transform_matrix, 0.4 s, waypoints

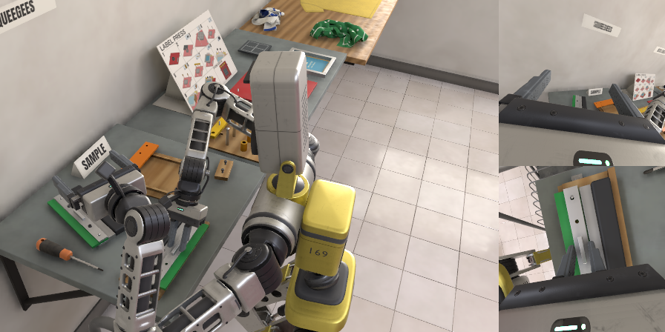R 297 96 901, 5 46 -89, 99 -11 0, 24. L 398 259 1258, 86 -50 -7, -50 -87 2, 110. Base. Camera -77 853 1861, 19 -75 -63, -96 -29 5
right matrix: 0.094 0.994 0.050 0.297 0.884 -0.107 0.456 0.096 0.459 0.002 -0.889 0.901; gripper: 0.024
left matrix: 0.070 -0.498 0.864 0.398 -0.016 -0.867 -0.498 0.259 0.997 0.021 -0.069 1.258; gripper: 0.110
base: 0.000 0.000 0.000

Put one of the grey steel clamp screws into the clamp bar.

right matrix: 0.043 0.998 0.035 0.297 0.891 -0.054 0.452 0.088 0.453 0.012 -0.891 0.913
